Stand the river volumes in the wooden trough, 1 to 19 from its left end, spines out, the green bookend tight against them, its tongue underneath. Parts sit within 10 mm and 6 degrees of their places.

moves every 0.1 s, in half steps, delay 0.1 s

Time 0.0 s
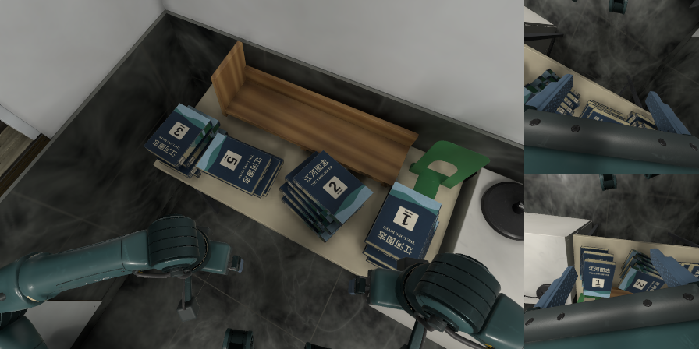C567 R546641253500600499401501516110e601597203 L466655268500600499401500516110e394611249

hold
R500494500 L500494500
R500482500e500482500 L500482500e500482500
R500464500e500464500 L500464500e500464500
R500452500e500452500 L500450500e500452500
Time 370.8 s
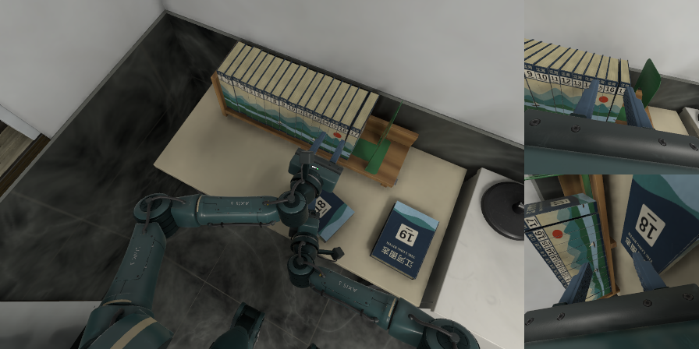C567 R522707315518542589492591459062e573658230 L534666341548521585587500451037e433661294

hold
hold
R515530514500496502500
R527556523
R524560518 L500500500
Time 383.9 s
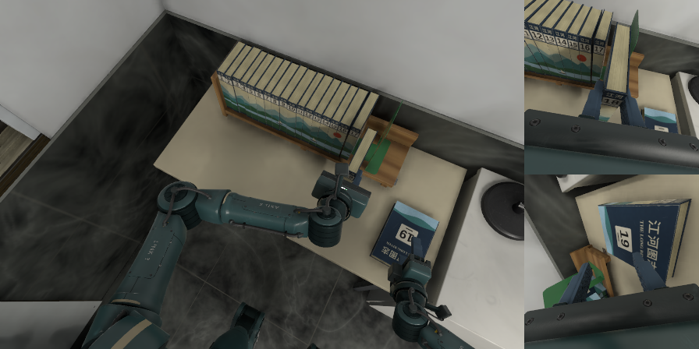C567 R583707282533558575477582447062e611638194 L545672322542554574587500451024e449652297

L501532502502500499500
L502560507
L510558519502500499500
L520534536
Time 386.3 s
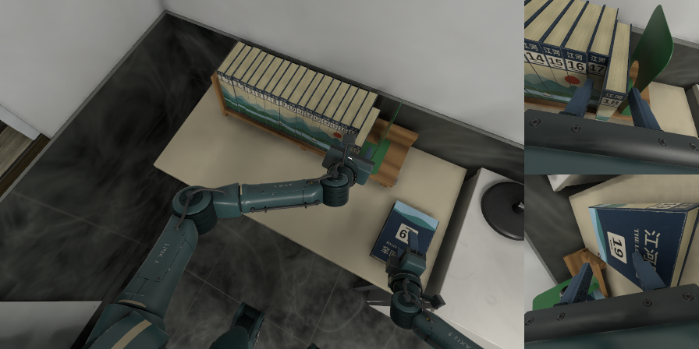C567 R586717287533556576478583449061e608643199 L554686346543552574587500450052e456654295

R491508485 L490498481
R480510466 L473494444
R468510447 L481498429
R464510439e505508479 L517508442
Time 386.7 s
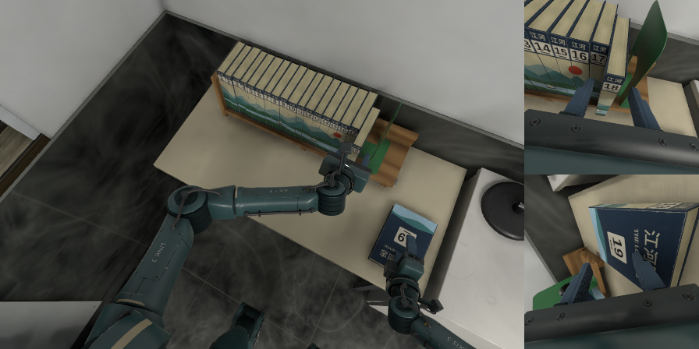C567 R583717282533556576478583449060e608644196 L550685337543552574587500450052e452656295

R464510439e505506481 L541514475
R466510440e505508479 L538510512
R466512440e503514478 L526502537
R464512439496498501500e503512480 L524500543
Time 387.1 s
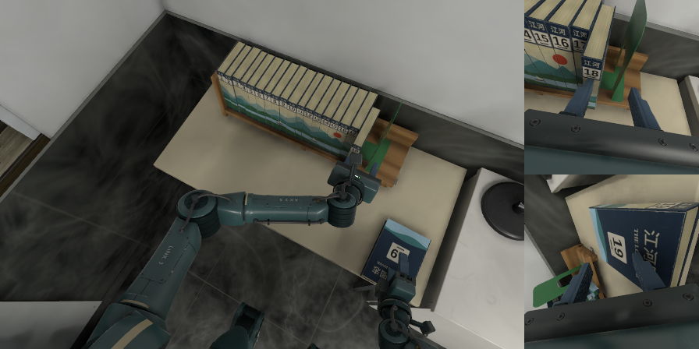C567 R576717271533555576478583449060e609646192 L558687337543552574587500450052e459656293

R471502451 L525500541
R485484471 L522498536
R478474480502500499500 L514500526
R450476469514500495500 L505500514
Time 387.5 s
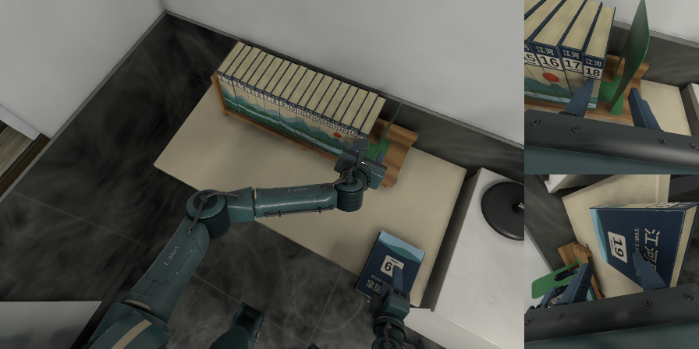C567 R571714264533556576479583449062e610646189 L562687345543552574587500450052e464654293

R423488454520500493500e475554518
R416492448523500491500e463570524
R434492459518500492500e467564510 L500500500
R466496479e480538499
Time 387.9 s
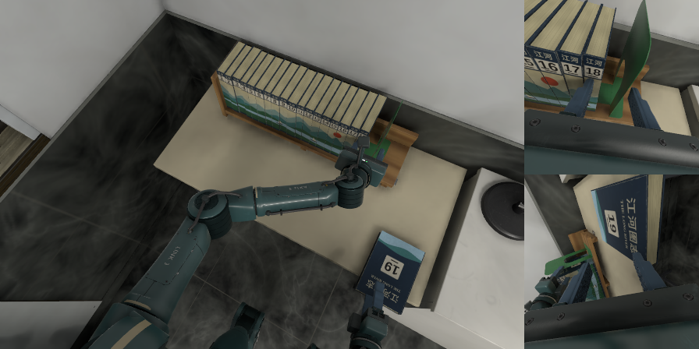C567 R556712254535543583483590461062e604658192 L562687345543552574587500450052e464654293

hold
hold
hold
hold
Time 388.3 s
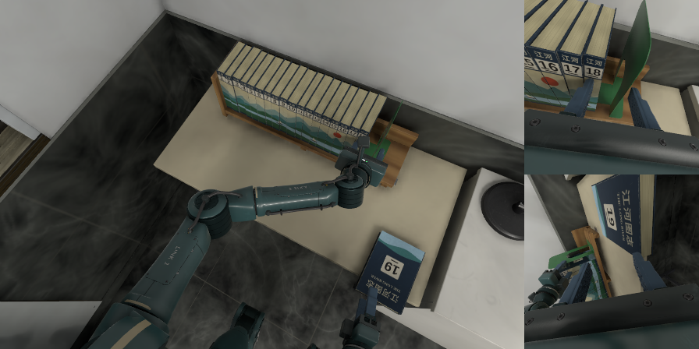C567 R555711254535542584484591462062e603660192 L562687345543552574587500450052e464653293

hold
L502502500
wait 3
R500520498512500495500e489526487 L484484467
R501540494523498489500e478550474 L467468434
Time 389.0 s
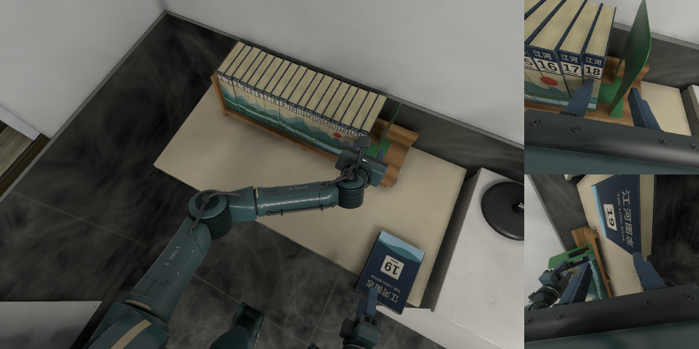C567 R555712254535541584484591462062e603661191 L562687345543552574587500450052e463654293

R498550491528498488500e471560466 L459458417
R496548491528496488500e469554469 L462462422
R498548491528496488500e466550481 L475478450
R500546494526496488500e465546485 L490492481
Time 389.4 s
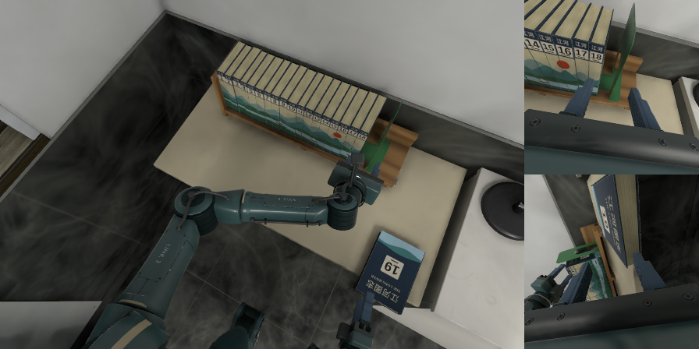C567 R555722252536521591492598481062e596673185 L554679329543552574587499450052e455654295

R506530516516498494500e476528488
R515512539e492508500
R520502551e500494515
R520500551e503492521
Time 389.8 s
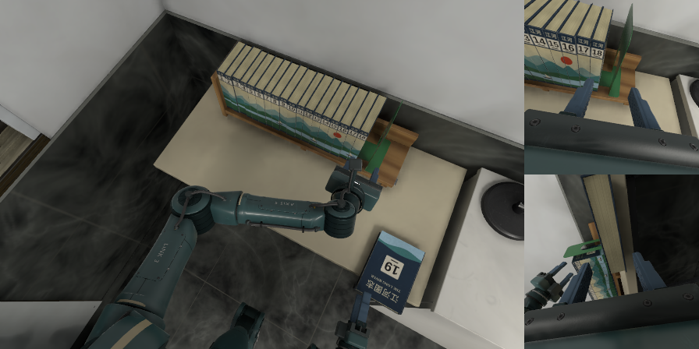C567 R556727255536510593496600491062e593676184 L554678328543552574587500450052e456654295

R513500532
hold
hold
R500500498500500500460
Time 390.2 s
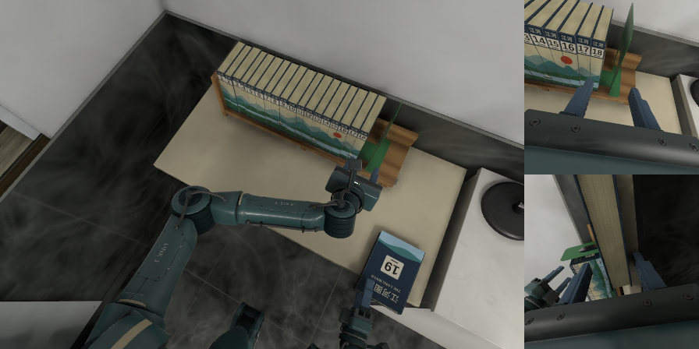C567 R559727262536510593496599491062e593675187 L554678328543552574587500450052e456654295

R500500500500500500460
R500500500500500500460
R500500500498500500460
R500500500500500500460
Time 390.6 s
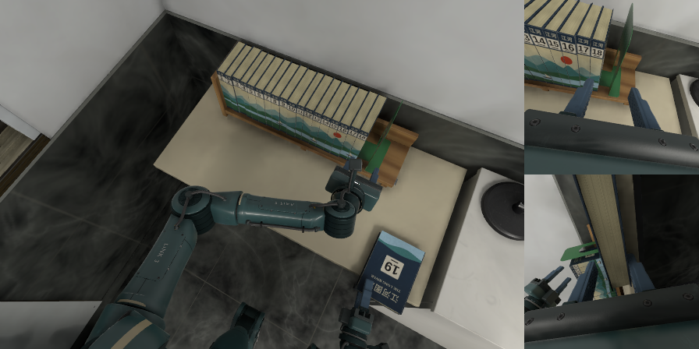C567 R559727262536510593496599490035e593675187 L554678328543552574587500450052e456654295

hold
hold
R500504500496500499500
hold
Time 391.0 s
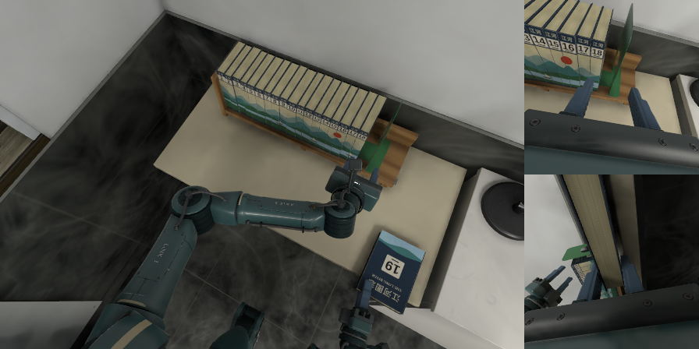C567 R559727262536509593496600492027e593676187 L554678328543552574587500450052e456654295

R500502500
hold
hold
R505478505
R510456517498500500500
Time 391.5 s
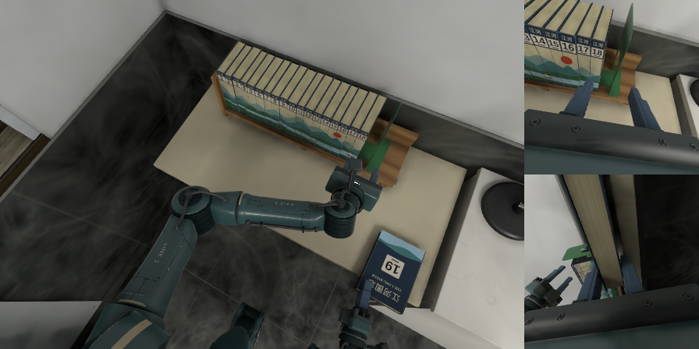C567 R559727262536509593497600492027e594675187 L554678328543552574587500450052e456654295

R526444546507500498500
R542438570519502497500e512474528
R543424567521506505500e516470525
R533408550516510518500e522466512
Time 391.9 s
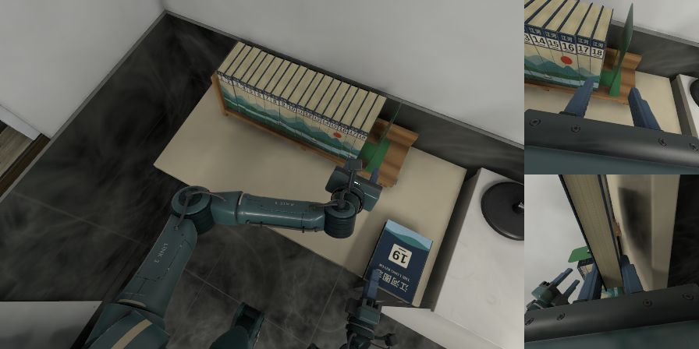C567 R565716272537505593495600497027e598669190 L554678328543552574587500450052e456654295

R525396531512512528500e527462499
R520390526511512532500e526462496
R521390524511512532500e523462498
R523390524510512533500e520462501
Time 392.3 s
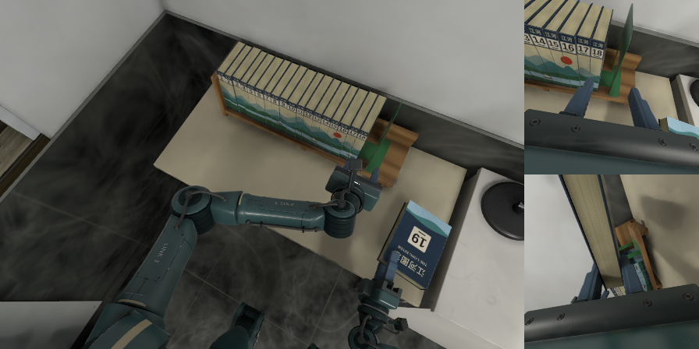C567 R570698278543507590476597503027e602663190 L554678328543552574587500450052e456654295

R523394524510512533500e517464506
R522400526512514536500e514468512
R522408526513514538500e509472515
R524412529513514540500e506472518
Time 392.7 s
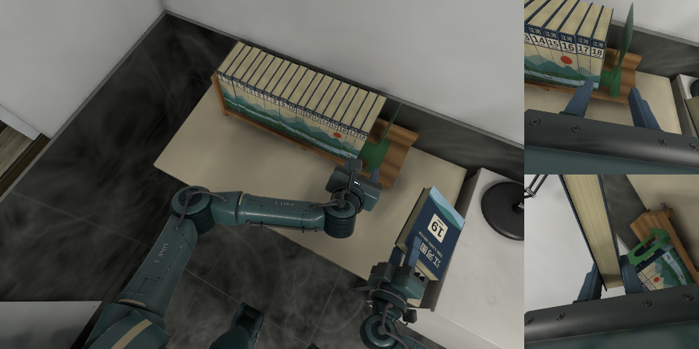C567 R575676284549515586452587512027e606655191 L554679328543552574587500450052e456654295

R526418529512516542500e503476519
R525424531512516544500e500478523
R527432534512518549500e498482524
R527436534512518549500e495484528 L501500494504500499509
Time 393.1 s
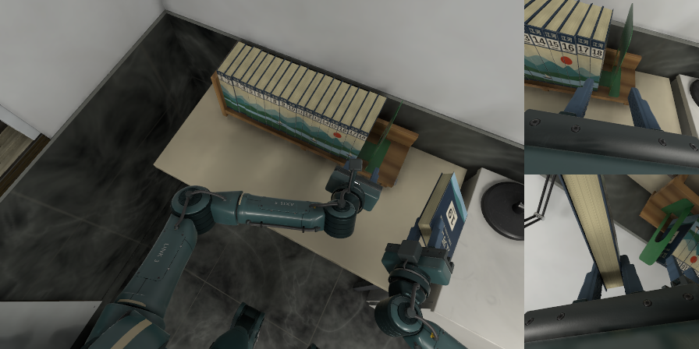C567 R580658291551529581426562525027e607649196 L554678328543552574587500450052e456654295

R529438534512518549500e495482528 L513490464521500491500
R527440534514518551500e493484529 L526480428537502483500
R526438535514520551500e490484532 L534472406545504476500
R524440535512520550500e487486536 L533470403547506477500
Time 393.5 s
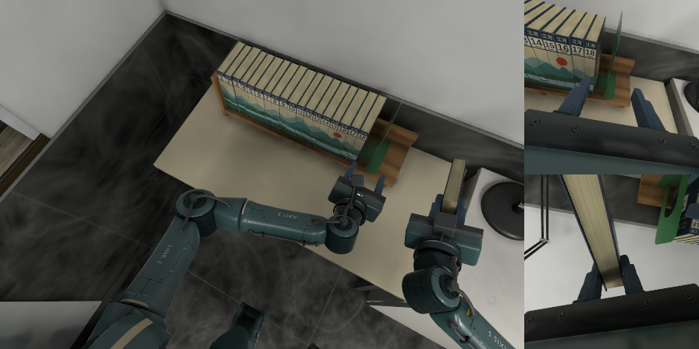C567 R586646298548543577412527540027e605645203 L557676319547535581586502449061e459659292

R526438535512518550500e487482536 L530470405549506477500
R523444533512516549500e488482532 L530472405549504477500
R515462520509512529500 L531470403550504475500
L531470401550504475500
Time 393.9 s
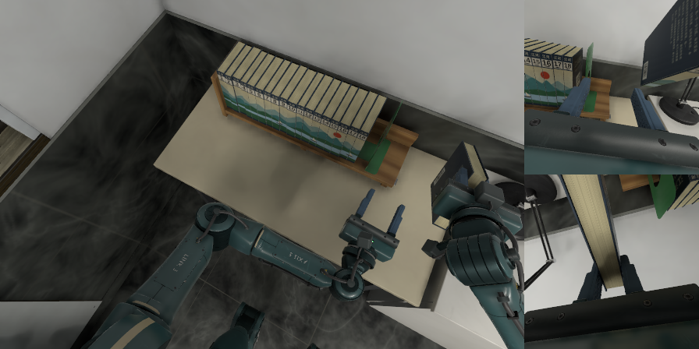C567 R591635306540554574415492552027e602642209 L564670299553497585585505448061e469664285

L529470408547504479500
R498496500502500500500 L530468421542504480500
L535464461531502485500
L538464497519502490500
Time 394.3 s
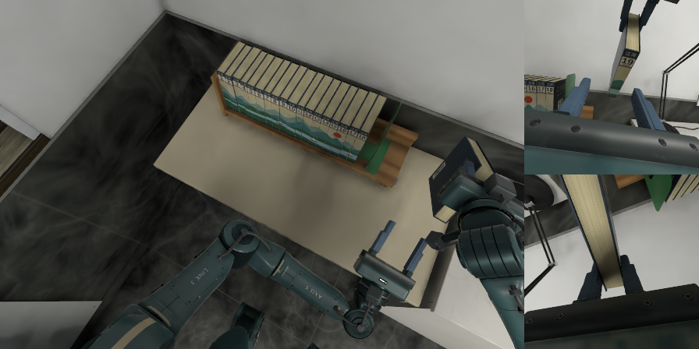C567 R592634306541554574416491553027e602642210 L570663281552463577585508447061e480665276

L526476511509502496500
L511490505
R499498498 L500498502500500500500
hold
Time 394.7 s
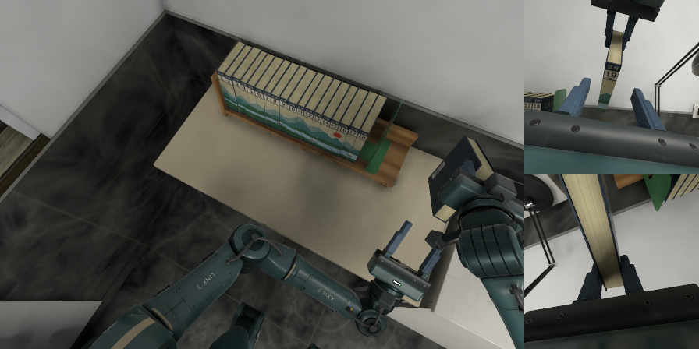C567 R592634306541554574416491553027e602642210 L575659283551457574584509447061e483663276

L501498504
L512486519
L523472539500502500500
L528470546
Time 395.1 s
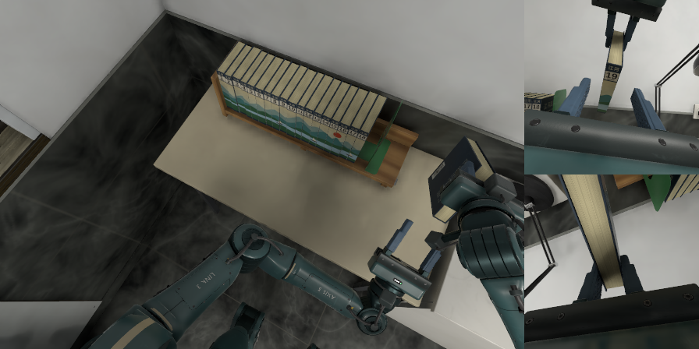C567 R592634306541554574416491553027e602642210 L576657285551457574585509447061e483661277

L528474544500502500500
L528476538e513474505
L524476535
L515486522
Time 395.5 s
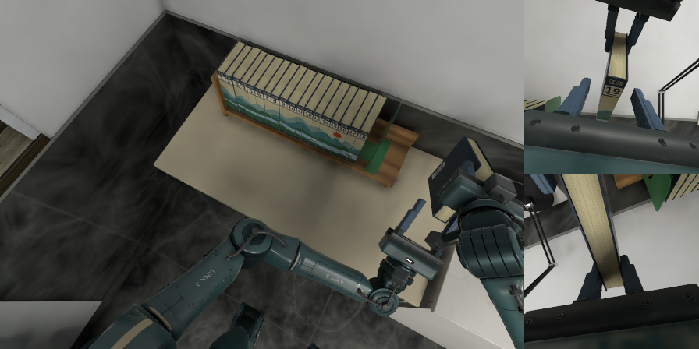C567 R592634306541554574416491553027e602642210 L582652293552456574584509446061e485658278

hold
hold
L498500500498500500460
L498500500498500500460
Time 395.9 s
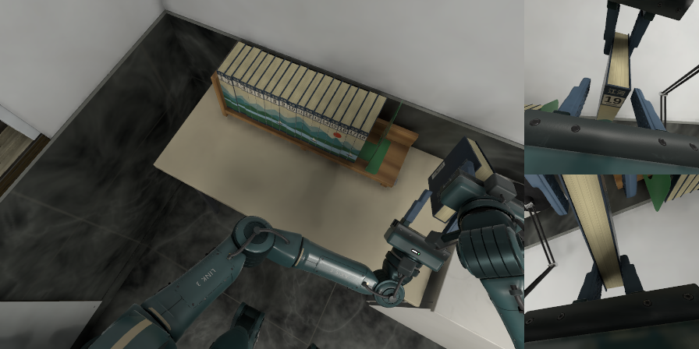C567 R592634306541554574416491553027e602642209 L584651296552456574584509446060e486656278

L500500500500500500460
L500500500500500500460
L500498498500500500462
hold
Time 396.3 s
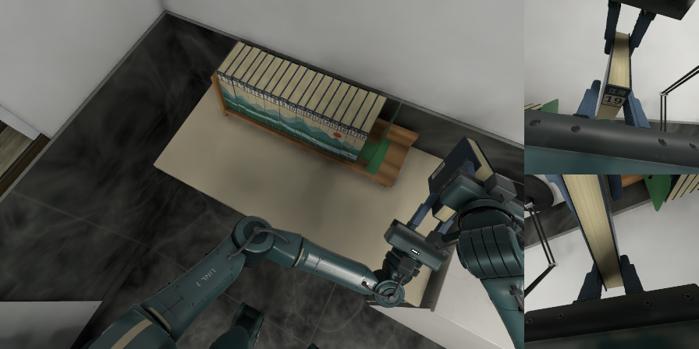C567 R592634306540554574416491553027e602642209 L584651296552457574584508446029e486656278

L498498500
hold
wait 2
R502500500500500498512
hold
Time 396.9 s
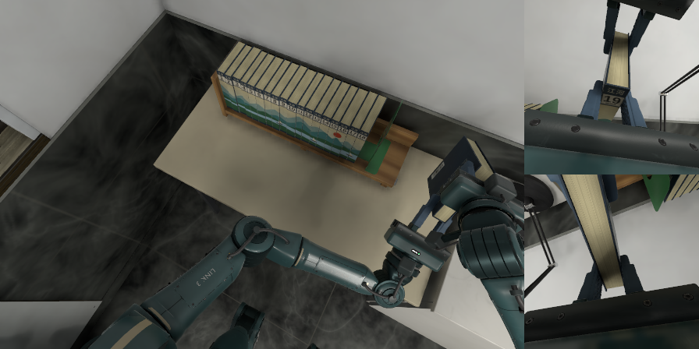C567 R591634306540554574416490553027e602642210 L584651296552457574584509446026e486656278

hold
hold
R493494488500500498523
R483480471
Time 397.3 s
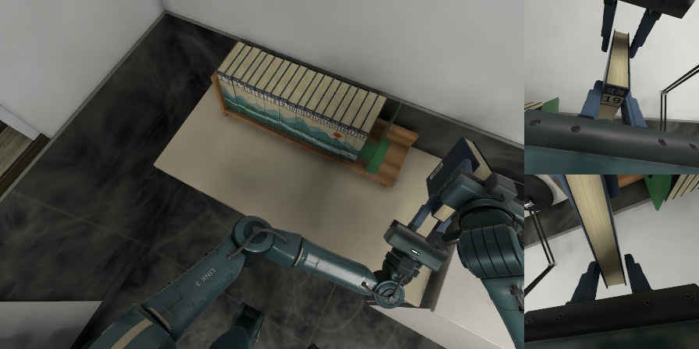C567 R592634306541554574416491553043e602642209 L583651296552458574584508446026e485656278

R474468454
R472464449
R480486456496494491500 L483504512493498504500
R492526467490484475500 L450518533472496514500
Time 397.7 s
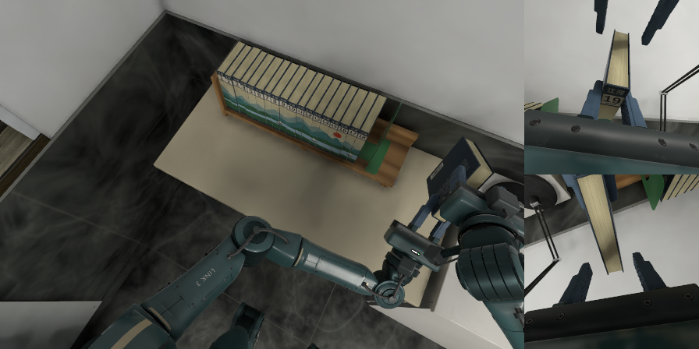C567 R587629298541553574416491553062e604640208 L583651296552458574584508446026e485656278

R502558476485476461500 L424528549456494520500
R503568478484474457500 L413530550451494521500
R503566478484474457500 L414530548453494521500e418496545
R504566476484474457500 L414532548453494521500
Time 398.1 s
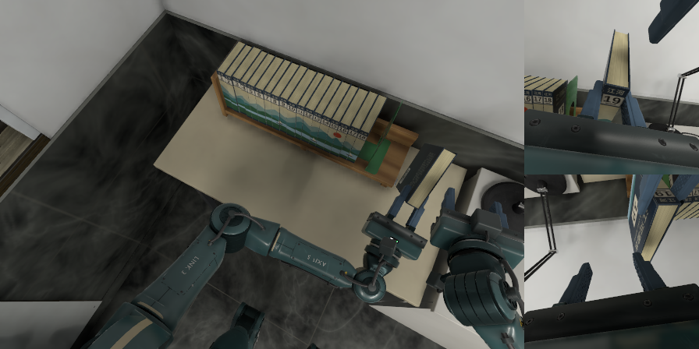C567 R587639292542549576409520537062e608644197 L568658305553494584585504447027e468657289

R505566479484474457500 L415532549455494522500
R505566479484474457500e515502448 L420534546456494520500
R503566478482474456500 L439540544465494516500
R504566476482474456500 L464550545477496511500
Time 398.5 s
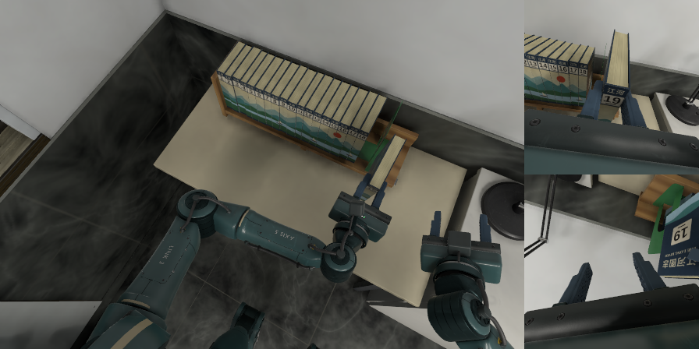C567 R588651288542545579414548519062e611645189 L553664314549528583586501449026e456656294

R503568478484474457500 L486544538488498507500
R503568478484474457500 L495522519495498503500
R504568476484472457500
R504566476484474457500
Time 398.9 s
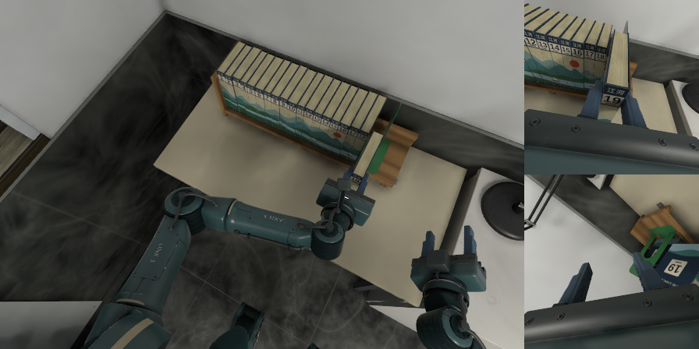C567 R588667283541541582435576494062e612646177 L548673321545541579587500451026e451657295

R502568478484474457500
R502566478484474457500
R503566478485474455500e503498472
R502568478484474457500
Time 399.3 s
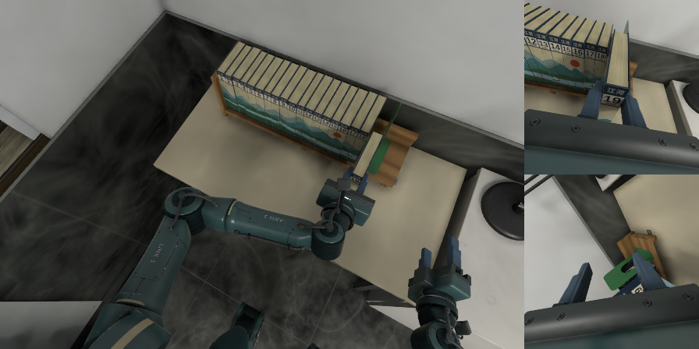C567 R589681278537538585465590475062e612647171 L548673321545541579587500451026e451657295

R502552482488480466500
R501528490492490483500
hold
R498498500500500500500
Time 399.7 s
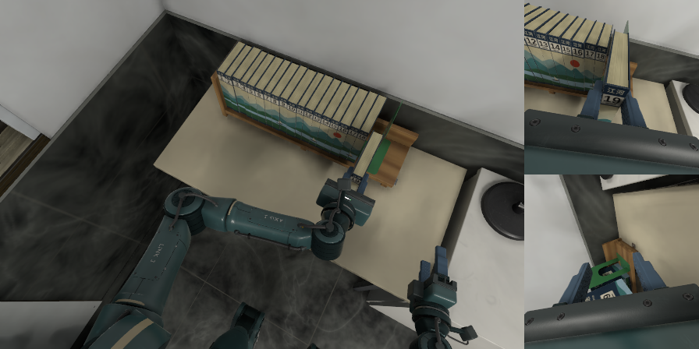C567 R589690275534537586487593465062e612648169 L548672320545541579587500451026e451657295

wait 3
R500500500
L500494498
hold
hold
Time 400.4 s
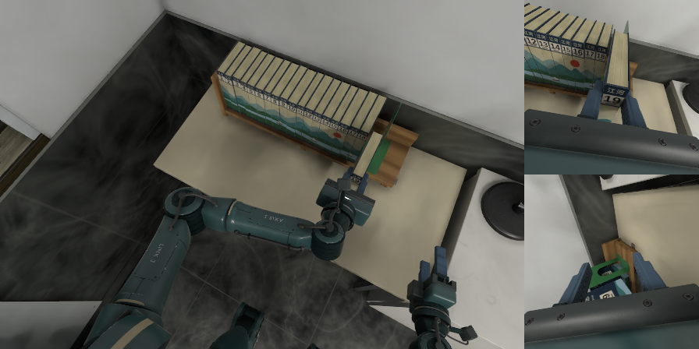C567 R589690275534537586487593466062e612648169 L548672320545541579587500451026e451656295

hold
L499528504502500499500
L501556511
L508560525502500499500
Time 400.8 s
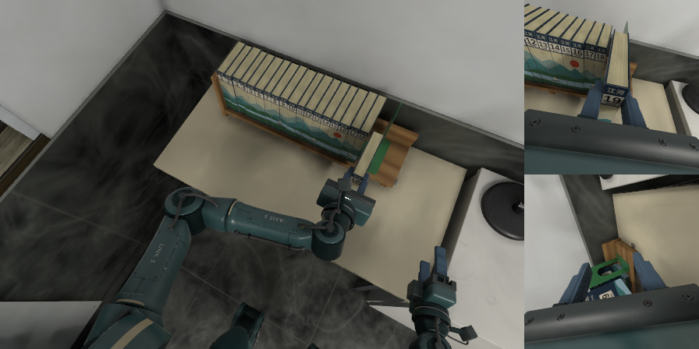C567 R589690275534537586487593466062e612648169 L548676321545541579587500451026e450659294

L519534538
L531514555
L540504570
L544498577
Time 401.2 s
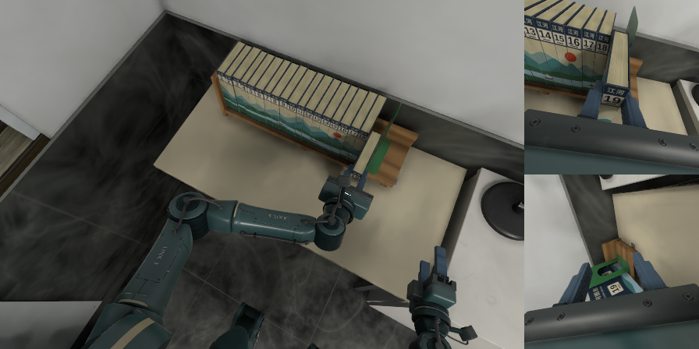C567 R589690275534537586487593466062e612648169 L552683328545540580587500451026e453659293

L540498572
L519498548503500503500
L500498523
L492504506
